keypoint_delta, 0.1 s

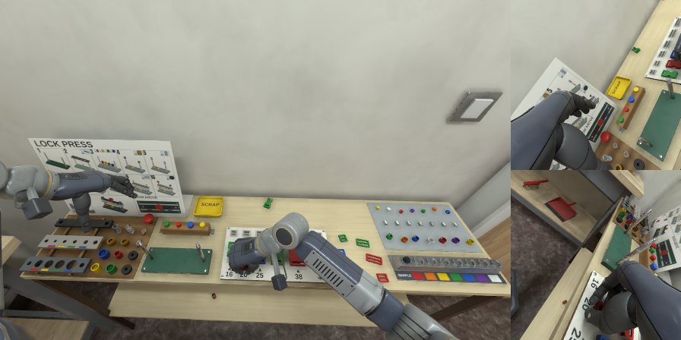R -32 656 250, 0 100 0, -100 0 3, 0, tips 15 35 124, 16 56 126, 6 43 74, -10 40 66, -22 39 59. L -347 437 310, 0 100 0, -54 0 -84, 96, tips 15 12 123, 21 -106 124, 4 -106 125, -13 -107 122, -28 -104 102. Base. Camera 1481, 0 70 71, 100 0 0

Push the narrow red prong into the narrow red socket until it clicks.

R500501513500499500500499500t500504499i501494498m500500499r500500499l501500499 L500500500 B500500500
